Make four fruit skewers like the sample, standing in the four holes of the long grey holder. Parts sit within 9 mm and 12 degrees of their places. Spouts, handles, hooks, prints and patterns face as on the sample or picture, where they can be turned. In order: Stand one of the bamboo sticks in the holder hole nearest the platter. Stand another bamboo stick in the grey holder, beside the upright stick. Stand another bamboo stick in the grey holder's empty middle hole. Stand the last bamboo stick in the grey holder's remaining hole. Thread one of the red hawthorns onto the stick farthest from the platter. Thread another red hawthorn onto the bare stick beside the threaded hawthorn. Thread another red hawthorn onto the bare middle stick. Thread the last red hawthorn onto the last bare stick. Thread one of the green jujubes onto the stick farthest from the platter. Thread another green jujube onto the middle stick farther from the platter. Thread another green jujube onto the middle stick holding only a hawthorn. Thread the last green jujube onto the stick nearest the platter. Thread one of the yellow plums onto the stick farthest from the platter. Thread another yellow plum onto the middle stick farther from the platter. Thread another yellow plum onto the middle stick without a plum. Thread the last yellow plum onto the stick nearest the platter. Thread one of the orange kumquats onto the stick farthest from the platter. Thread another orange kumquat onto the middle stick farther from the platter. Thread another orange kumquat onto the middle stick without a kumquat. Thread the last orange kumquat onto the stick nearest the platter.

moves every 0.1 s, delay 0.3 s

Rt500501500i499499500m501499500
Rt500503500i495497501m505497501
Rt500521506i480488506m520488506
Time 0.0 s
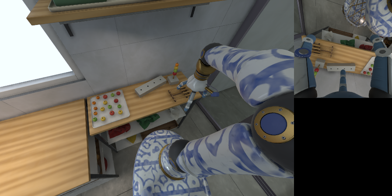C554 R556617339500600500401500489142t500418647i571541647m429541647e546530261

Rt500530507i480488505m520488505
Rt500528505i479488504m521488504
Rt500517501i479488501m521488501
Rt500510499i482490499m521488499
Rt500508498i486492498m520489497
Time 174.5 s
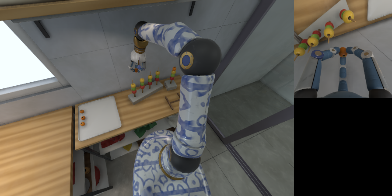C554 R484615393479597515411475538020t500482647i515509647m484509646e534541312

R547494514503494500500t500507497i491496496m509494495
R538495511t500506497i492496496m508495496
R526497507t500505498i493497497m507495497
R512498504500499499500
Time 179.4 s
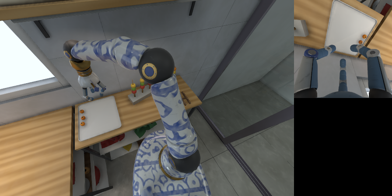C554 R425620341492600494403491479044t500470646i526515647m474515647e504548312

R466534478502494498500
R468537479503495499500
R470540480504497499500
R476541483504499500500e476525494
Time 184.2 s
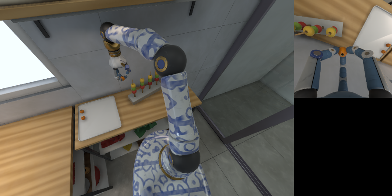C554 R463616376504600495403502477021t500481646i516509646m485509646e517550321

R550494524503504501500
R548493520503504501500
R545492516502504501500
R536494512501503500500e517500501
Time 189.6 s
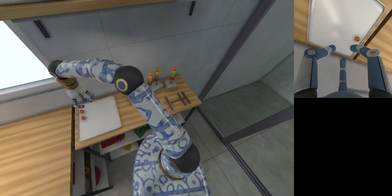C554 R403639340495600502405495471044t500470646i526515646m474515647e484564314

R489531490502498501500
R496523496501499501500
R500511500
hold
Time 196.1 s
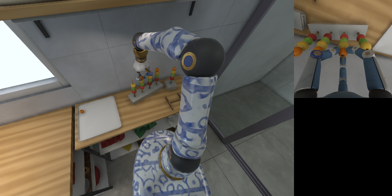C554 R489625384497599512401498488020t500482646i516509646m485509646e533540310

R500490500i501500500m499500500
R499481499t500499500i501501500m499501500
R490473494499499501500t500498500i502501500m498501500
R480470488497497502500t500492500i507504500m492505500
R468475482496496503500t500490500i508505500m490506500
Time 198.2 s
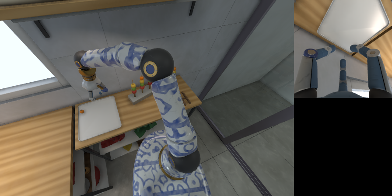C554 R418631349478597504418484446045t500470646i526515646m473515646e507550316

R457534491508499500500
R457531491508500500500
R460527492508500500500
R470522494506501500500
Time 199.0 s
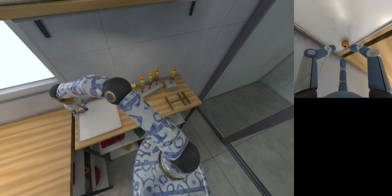C554 R385658342480595522420496440045t500470646i526515646m473515646e475572311

hold
hold
hold
R500507500t500504500i497498500m504498500
R500514500
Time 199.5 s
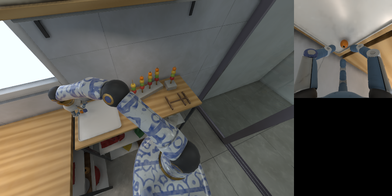C554 R384659341479595523420497440045t500470646i526515646m473515646e473574310

R500517500i497498500m504498500
R500516500t500503500i497498500m504498500
R500512500t500503500i497499500m504498500
R500507500t500503500i497499500m504498500
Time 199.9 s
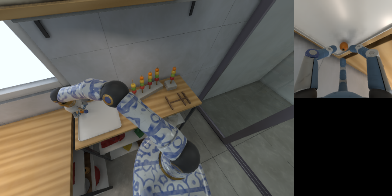C554 R384663341479595523420497440038t500473646i524513646m476514646e472575310

R501503499t500503500i497499500m504498500
Rt500503500i497498500m504498500
Rt500503500i497498500m504497500
Rt500503500i497498500m504497500
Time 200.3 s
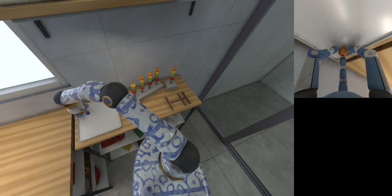C554 R384668342479595523420497440030t500477646i520512646m481511646e471578311

Rt500504501i497498501m502499500
Rt500499500i499500500
R500499500t500502499i496498498m506496497
R500491500t500506497i492496496m509494495
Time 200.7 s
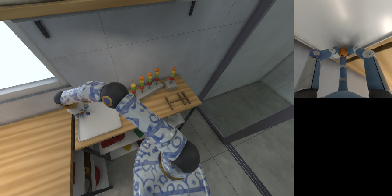C554 R384668341479595523420497440023t500480646i518510646m484509647e471578311

R503482501t500505498i494497497m507496497
R517476506500501500500
R532475512499502500500
R541473516499503500500
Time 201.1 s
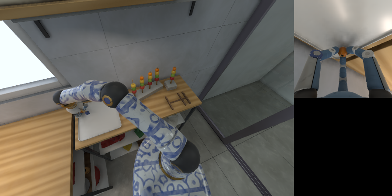C554 R384665341479595523420497440021t500480646i517509646m485508646e472577311

R544471517499504499500t500505498i493497497m507496496
R545470517499505499500t500506497i492496496m508495495
R545470517500505499500m509495495
R544470516500506499500t500506497m508495496e536475499
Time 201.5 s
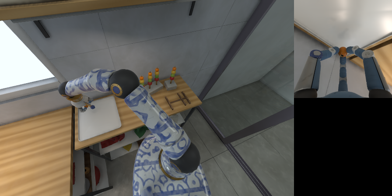C554 R398654347479595523418496443021t500480646i516509646m485509647e482565312

R544469516499507499500e535477497
R544468517499508499500
R543468516499509500500
R545469515500510500500
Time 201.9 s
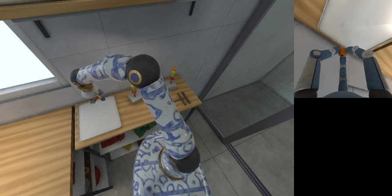C554 R417641354482595525414496450021t500481646i516509646m485508646e497552312

R546471514500511499500
R546473513500511499500
R547475514500511499500
R549476514500511499500
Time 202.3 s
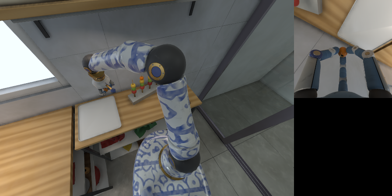C554 R436628361485595527408496462021t500481646i516509646m485508646e511542307

R550478513500511500500
R548481512500509500500
R544483511500507499500t500505498i494497497m506496497
R535487509500505499500t500504499i495498498m505497498
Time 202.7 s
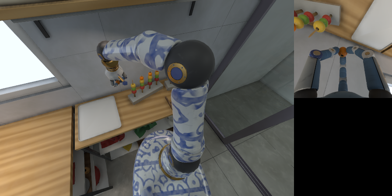C554 R456617367490595529403496478021t500481646i516509646m485508646e521536298

R523491506500504499500
R511496503
hold
hold
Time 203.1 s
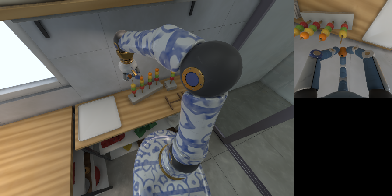C554 R474611372492595530401496487021t500480646i516509646m485508646e527532291

hold
R500505501500500498500
R499510502499500497500
R499513502499500497500
R499514501499500497500
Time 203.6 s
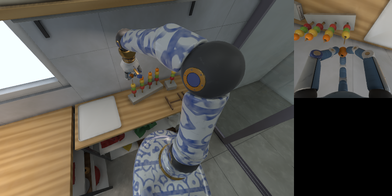C554 R475610372493595530401497488021t500480646i516509646m485508646e528532290

R500514500
R500515500
R500519499
R500521500t500506497i494497497m507496497
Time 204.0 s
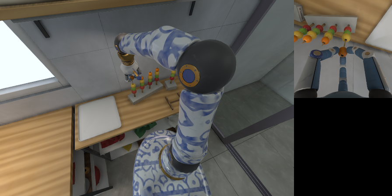C554 R475615373498596529401501488021t500480646i516509646m485508646e527533294

R500518500i493496497m508495497
R501514500t500507497m509495496
R501508500
hold
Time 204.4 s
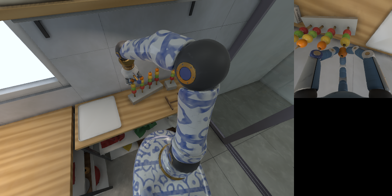C554 R475622373498596529401502488021t500481646i516509646m485508646e526534296

hold
R500500500t500503499i497498499m504498499
R500497500t500499500i499500500m500500501
R500490500i501500500m499500500
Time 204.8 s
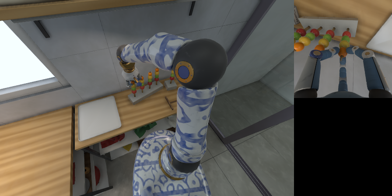C554 R475625373498596529401502488020t500481646i516509645m485508646e526534297

R501480499t500498500i501501500m499501500
R508471497t500497500i503502500m497502499
R518467495501500501500t500491501i508505501m491506500
R533472490503500502500t500487501i512507501m487507500
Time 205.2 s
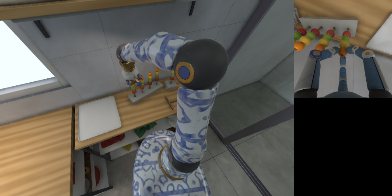C554 R475624373498596529401502488022t500480646i516509646m484509647e526534296

R546482485503500502500t500490500m490506500
R552493483502500502500t500495500
R551502482
R548510481498500499500
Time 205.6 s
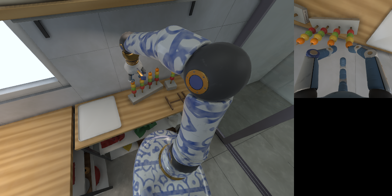C554 R483611371496595531401500488040t500471647i523514647m476513647e529531285

R543514482497500497500
R532514486496500497500
R521510490497500498500
R510505495498500498500
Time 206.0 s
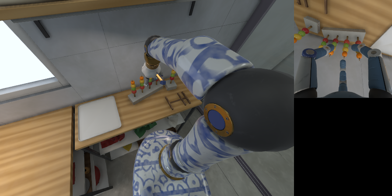C554 R505611363495594533401499488052t500466647i529517647m471517647e531529268

R503502499
hold
hold
R500499508498499500500i499499500
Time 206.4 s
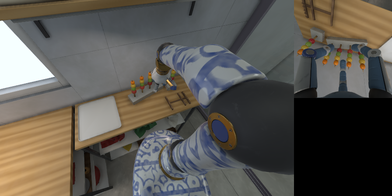C554 R515615359497596529401501488052t500466647i529517647m471517647e531529264

R500498519495497499500t500504499i495497498m505497499
R501497533493495498500t500502500i499499500m501499500
R502495542491493498500t500503499i496498499m504498499
R502495548490492498500t500499501i502501501m499501501
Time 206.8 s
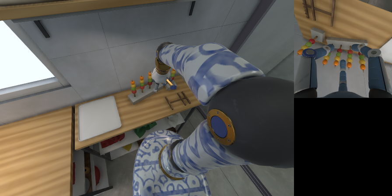C554 R515616360498596528401502487052t500466647i529517647m471517647e532529267

R503496551491492498500
R503497550493493499500
R504497547494493499500
R504498541495494499500
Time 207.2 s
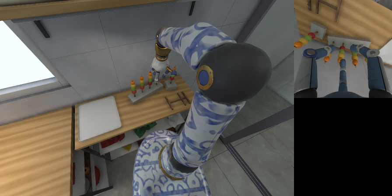C554 R516614376499599514403502477045t500469646i526515646m474515646e534532290

R504500536496495499500
R502500526498496500500
R502500516499497500500
R501499507
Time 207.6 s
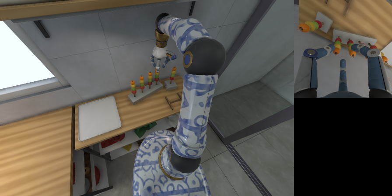C554 R517613396499600503406500467049t500467647i528516647m472516647e536543315

hold
hold
hold
hold
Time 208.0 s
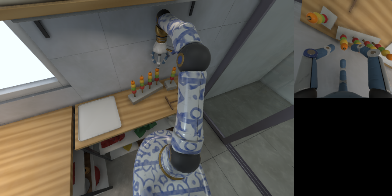C554 R518613404500600500407500463049t500467647i528516647m472516647e535550324

R499508500
R499516500
R500521500
R500522500
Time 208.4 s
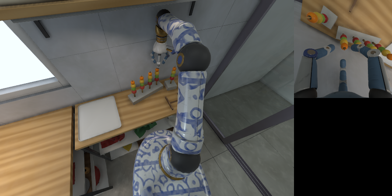C554 R518613404500600500407500463049t500467647i528516647m472516647e535550324

R500518500
R500512500
R500506500
hold
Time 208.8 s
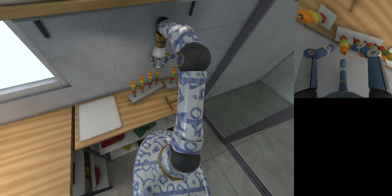C554 R518621404500600500407500463049t500467647i528516647m472516647e535551325

hold
hold
Rt500506500i495497500m505497500
hold
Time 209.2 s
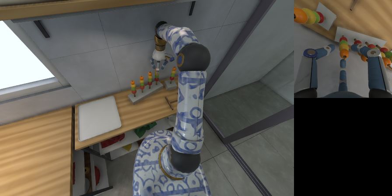C554 R518625404500600500407500463049t500467647i528516647m472516647e536551325

Rt500506500i495497500m505497500
Rt500506500i495497500m505497500
Rt500506500i495497500m505497500
Rt500506500i495497500m505497500
Rt500506500i495497500m505497500
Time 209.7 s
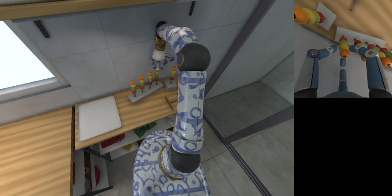C554 R518625404500600500407500463037t500474647i523513647m477513647e536551325

Rt500506499i499500499m502499499
Rt500506499i499500499m501500499
Rt500502500i497499499m504498499
Rt500503498i492495497m509495497
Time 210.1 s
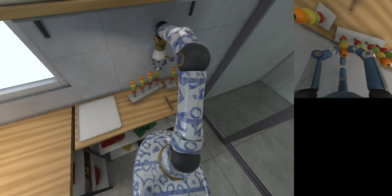C554 R518625404500600500407500463024t500482647i519510647m482510648e536551325

Rt500506497i488493495m513492494
Rt500507496i488494495
hold
hold
R502501500
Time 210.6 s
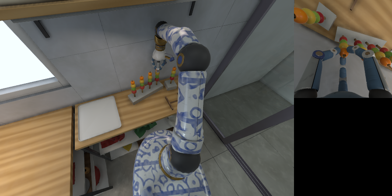C554 R518625404500600500407500463021t500484647i517509647m483509647e536551325

R503502500m512495495
hold
hold
hold
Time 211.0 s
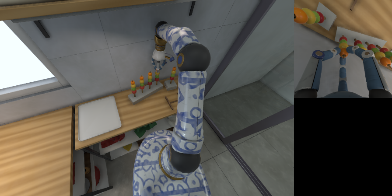C554 R518625404500600500407500463020t500484646i517509646m483509647e536551325

R501500501t500503499i495498498m506497498
R501497501t500499500i499500500m500499500
R500490500i501500500m499500500
R500481498t500499500i501501500m499501500
R501471494501500502500t500497500i503502500m498502500
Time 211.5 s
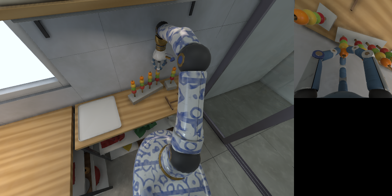C554 R518625405500600500407500463020t500484646i517509646m483509647e536551325

R503465487504499505500t500490500i507505500m494505499
R507470473505499508500t500485500i511507500m490507499
R509479460505499508500t500487500m490506499
R509489453501500502500
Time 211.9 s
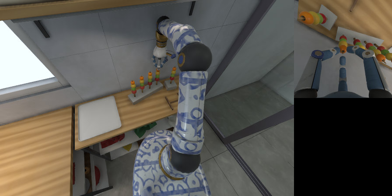C554 R519617404498600501407499463024t500482646i518510647m481510647e536549323

R508495449497501496500m497502500
R507497451494501493500i501501500
R507496456494501493500
R505496466495500495500
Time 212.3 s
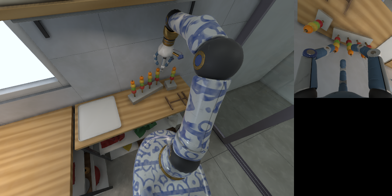C554 R522607389490599507408494462050t500467646i529516647m471517646e539537303

R503496476
R502498488498500499500
hold
hold
